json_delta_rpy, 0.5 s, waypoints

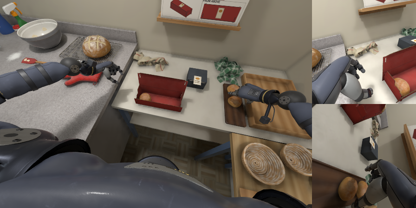R 575 -349 91, 46 -18 -87, 39 92 1, 64, tips 15 -6 125, 15 100 125, 6 44 74, -10 40 66, -21 39 60. L 511 319 152, 6 -50 -86, -99 4 -9, 29, tips 15 -16 125, 15 -77 125, 6 -44 74, -10 -40 66, -21 -39 60. Base. Camera 116 15 636, 49 12 -86, 23 -97 0

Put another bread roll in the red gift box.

{"right": {"position": {"x": 3.4, "y": -8.9, "z": -7.7}, "rotation": {"roll": -0.7, "pitch": -0.7, "yaw": 0.6}, "thumb": {"thumb_x": 0.1, "thumb_y": 0.0, "thumb_z": 0.0}, "middle": {"middle_x": 0.0, "middle_y": -0.2, "middle_z": 0.2}, "ring": {"ring_x": 0.0, "ring_y": 0.0, "ring_z": 0.1}, "little": {"little_x": 0.2, "little_y": 0.0, "little_z": 0.1}}, "left": {"position": {"x": 0.1, "y": 0.1, "z": -0.1}, "thumb": {"thumb_x": 0.1, "thumb_y": 0.1, "thumb_z": 0.0}, "index": {"index_x": 0.0, "index_y": -0.1, "index_z": 0.0}, "middle": {"middle_x": 0.0, "middle_y": 0.0, "middle_z": -0.1}, "ring": {"ring_x": -0.1, "ring_y": 0.6, "ring_z": 0.0}, "little": {"little_x": 0.1, "little_y": 0.0, "little_z": 0.5}}}
